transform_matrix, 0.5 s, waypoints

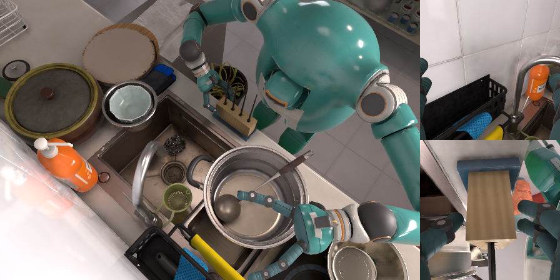R 256 -142 274, -11 67 -73, -99 -17 0, 59, tips 0 -38 146, 12 38 147, -12 38 147. L 577 260 651, 82 -57 -7, -57 -82 -3, 126, tips 0 75 145, 12 -74 147, -12 -74 147. Base. Camera 701 257 1228, -30 -30 -91, -76 64 4
right matrix: 0.124 -0.986 -0.111 0.256 -0.721 -0.166 0.673 -0.142 -0.682 -0.003 -0.732 0.274; gripper: 0.059; thumb: 0.000 -0.038 0.146; index: 0.012 0.038 0.147; middle: -0.012 0.038 0.147
left matrix: 0.037 -0.573 0.819 0.577 -0.068 -0.819 -0.570 0.260 0.997 -0.035 -0.069 0.651; gripper: 0.126; thumb: 0.000 0.075 0.145; index: 0.012 -0.074 0.147; middle: -0.012 -0.074 0.147
base: 0.000 0.000 0.000

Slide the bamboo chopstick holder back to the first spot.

right matrix: 0.123 -0.986 -0.111 0.255 -0.721 -0.166 0.673 -0.138 -0.682 -0.003 -0.731 0.273; gripper: 0.050; thumb: 0.000 -0.034 0.146; index: 0.012 0.033 0.147; middle: -0.012 0.033 0.147
left matrix: 0.037 -0.573 0.819 0.577 -0.068 -0.819 -0.570 0.260 0.997 -0.034 -0.069 0.651
